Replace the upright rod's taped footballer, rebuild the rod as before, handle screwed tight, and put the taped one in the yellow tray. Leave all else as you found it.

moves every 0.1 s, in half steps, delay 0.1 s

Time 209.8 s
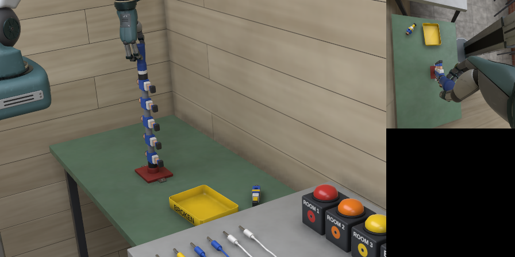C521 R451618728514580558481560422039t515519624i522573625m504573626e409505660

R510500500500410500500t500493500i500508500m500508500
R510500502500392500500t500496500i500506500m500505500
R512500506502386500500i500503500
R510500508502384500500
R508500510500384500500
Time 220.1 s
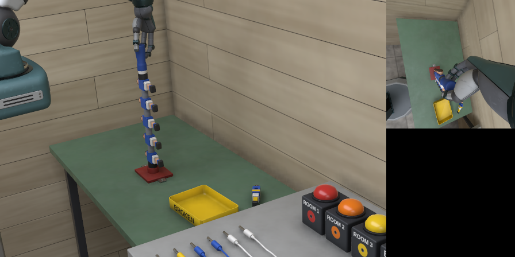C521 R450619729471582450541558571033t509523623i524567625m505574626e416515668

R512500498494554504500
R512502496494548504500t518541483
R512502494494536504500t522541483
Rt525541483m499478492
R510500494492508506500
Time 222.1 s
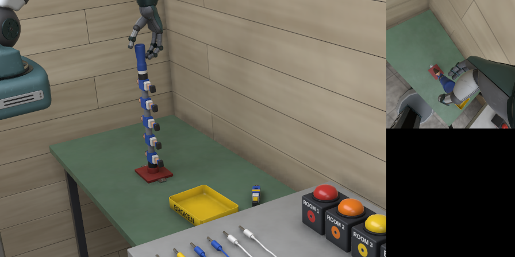C521 R451616729452580464564560548057t515511624i521582625m504583626e417514666

R500422500
R500424500506504496500
R500448496516508489500
R508482490520512487500
R526514485518514489500
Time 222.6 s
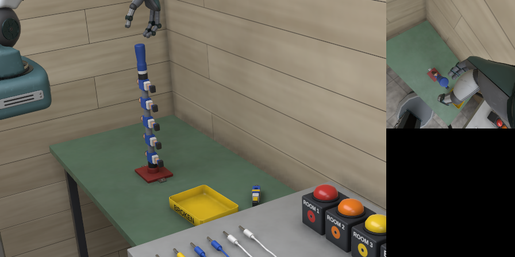C521 R452601729455586474570551550057t515511624i521582625m504583626e412504658

R547546480516518491500
R565570472514520492500
R575582461514522492500
R579584455514524492500
R578584451514524490500
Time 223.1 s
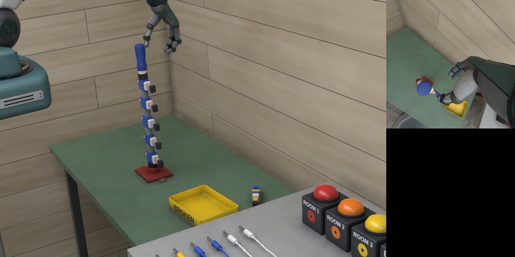C521 R469619721460591494583539540057t515511624i521582625m504583626e420508656

R578586449512524490500
R576586445512524490500
R576586443512522490500
R574586440512522490500
R572588436512524488500
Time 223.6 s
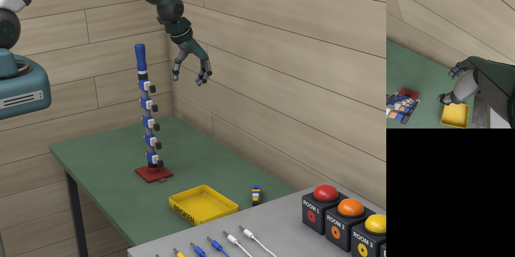C521 R489643708469594513593528524057t515511624i521582625m504583626e435519655

R570588434512524488500
R568586432512524488500
R568588428512522488500
R566588424510522488500
R561588422510524488500
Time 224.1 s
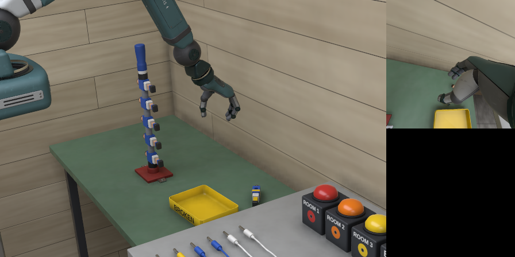C521 R508666690484595528599516505057t515511624i521582625m504583626e450537650

R559586420510524486500
R557588418510522486500
R555588416510522486500
R549588420508522486500
R544588429508518488500
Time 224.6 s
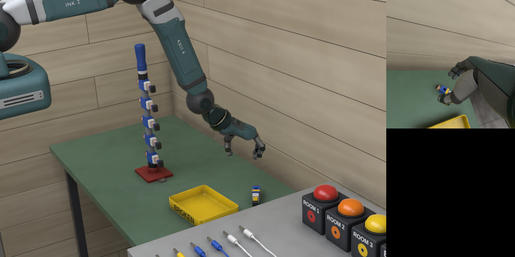C521 R523690670502593538599504485057t515511624i521582625m504583626e461560640

R532578453506512490500
R519562483
R508540500
R502518500
hold
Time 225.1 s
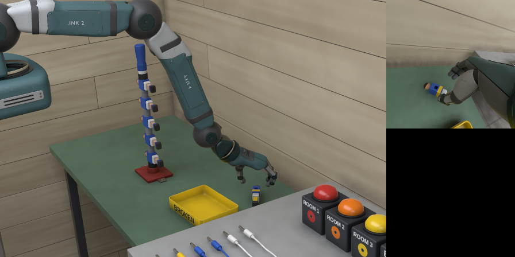C521 R528704665508591540598500480057t515511624i521582625m504583626e462576636

hold
hold
R502522512500498500500
R503544522500496500500
R503552524500496500500
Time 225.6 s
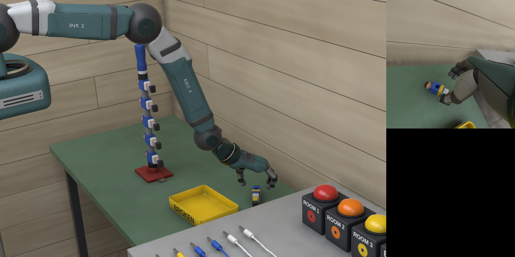C521 R529709667507592540598500482057t515511624i521582625m504583626e461582637

R503548522500496500500
R502532514
R502516506
R500508502
R500502500
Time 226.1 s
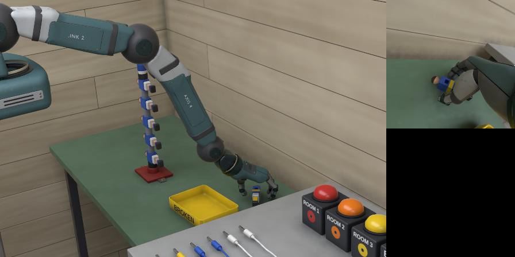C521 R529717671506592540599501483057t515511624i521582625m504583626e458592638

hold
hold
Rt500506500i500494500m500494499
Rt500512500i500488500m500487499
Rt500512500i500488500m500488500
Rt500511500i500488500m500488500
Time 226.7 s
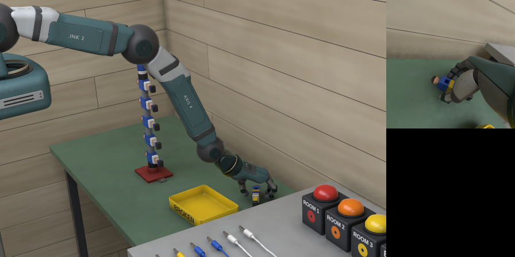C521 R529717671506592540599500483037t515520624i521572625m504572625e458592638

Rt500510500i500489500m500488500
Rt500510500i500489500m500489500
Rt500510500i500495500m500495500
Rt500500499i500499500m500499500
Rt500506498i500497499m500498499
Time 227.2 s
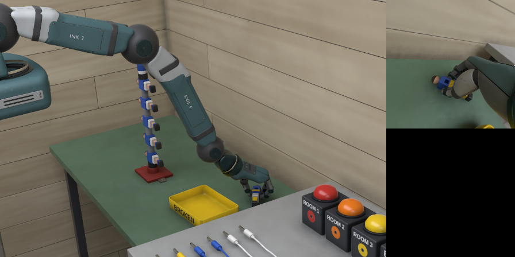C521 R529716671506591540599500483019t515528625i521563626m504562626e458591638

Rt501512496i499492497m500496498
R500498500t501516495i499490496m500494497
R500482500
R498462500t501516496i500490497m501494498
R488444500
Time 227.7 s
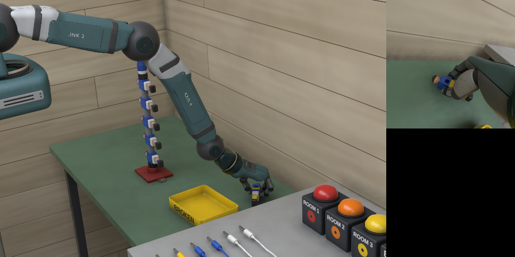C521 R529714671506591540599500483017t515529624i521561625m504561625e459590638

R472434499500498500500
R442444496500496500500
R416460495500496500500
R400474493500494500500
R394478490500494500500
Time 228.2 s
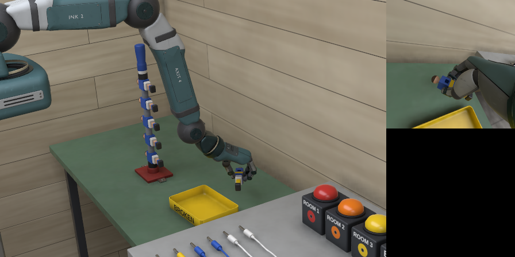C521 R512699669506591540599499486017t515529624i521561625m505562626e460567641

R394480488500494502500
R396484487500494502500
R414500489
R438516490
R464532495500498502500
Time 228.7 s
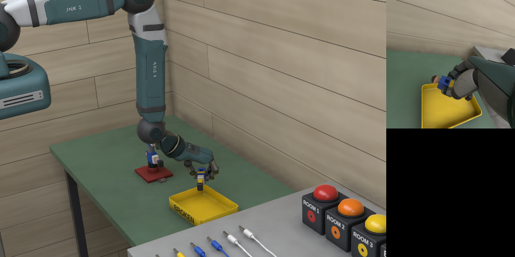C521 R487697665504591540600500490017t515529624i521561625m505562626e459563644

R484536501
R494524500
R500508500
hold
hold
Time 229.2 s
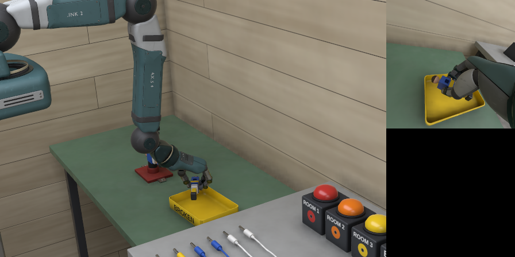C521 R485703665503591540600500491017t515529624i521561625m505562626e459568645

R500514498
R498532496
R498546496
R500550498
R500542498
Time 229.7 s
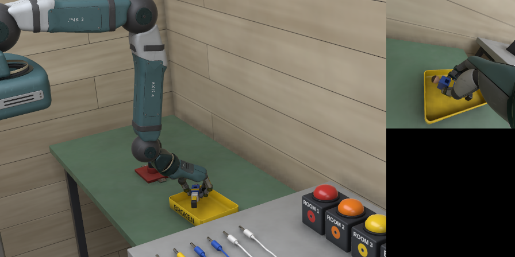C521 R485710664504592540600500491017t515529624i521561625m505562626e459574645

R500528498t502516495m500493497
hold
R500504498500500500500
hold
hold
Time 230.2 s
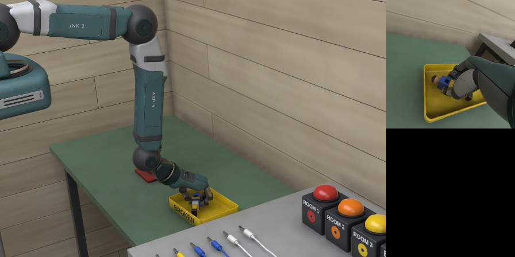C521 R485716664504592540600500490017t516530624i521561625m505561625e458581644

Rt501512497i499492498m500495498
Rt500504499i500497499m500498499
R500500500t500499500i500501500m500501500
Rt500497500i500503500m500503500
Rt500496500i500505500m500505500
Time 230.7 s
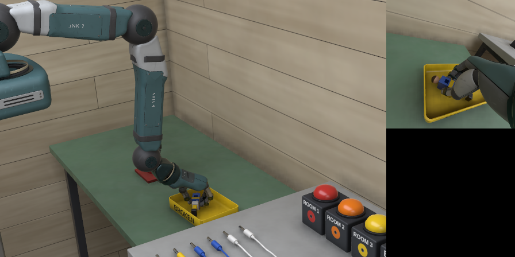C521 R485716664504592540600500490021t516527625i521563626m504563626e458581644

Rt500486500i500516500m500516500
Rt500489500i500513500m500513500
Rt500493500
hold
hold
hold
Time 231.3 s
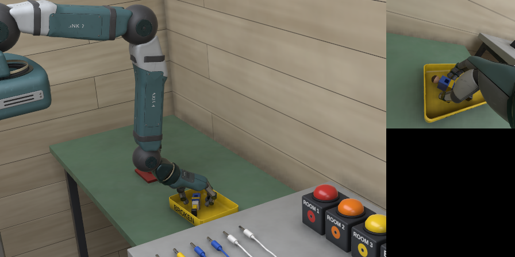C521 R485716664504592540600500490046t515516625i521577626m504577625e458581644

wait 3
R500494498
R500480496
R498464492500502500500
R498440486500504500500
R495418480500504500500
R487404480500504500500
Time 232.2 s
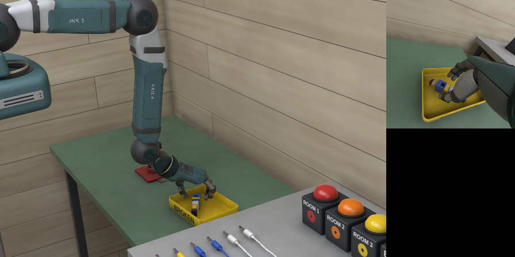C521 R485705662505592540599500489046t515516625i521577626m504577625e460568643

R481400483
R476398487
R474404489
R480426493
R488452494
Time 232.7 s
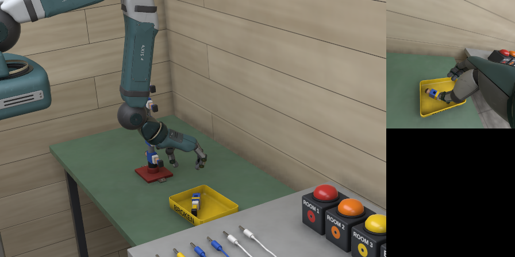C521 R479678657506592540599500487046t515516625i521577626m504577625e456542640

R494478498
hold
hold
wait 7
R500498500
hold
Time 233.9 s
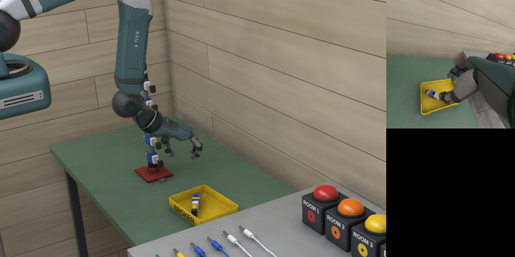C521 R478674657505592540599500487046t515516625i521577626m504577625e455539640

hold
hold
hold
hold
hold
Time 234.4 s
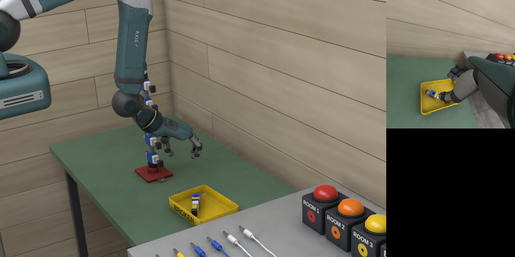C521 R478674657505592540599500487046t515516625i521577626m504577625e455539640

done
